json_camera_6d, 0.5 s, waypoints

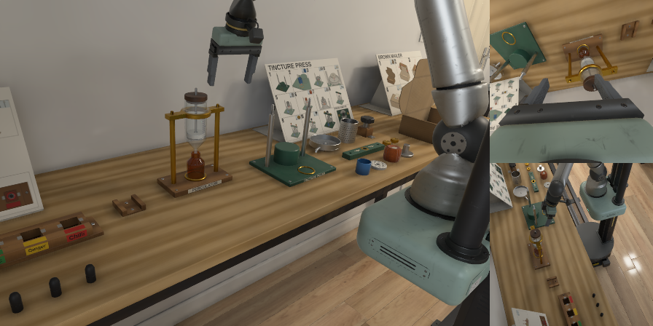R -36 -206 916, -19 77 61, -87 16 -46, 90. Camera 1353, 6 -91 -42
{"arm": {"position": [-0.036, -0.206, 0.916], "rotation": [0.452, 0.624, -0.638, -0.872, 0.156, -0.465], "gripper": 0.090}}

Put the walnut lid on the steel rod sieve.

{"done": true}
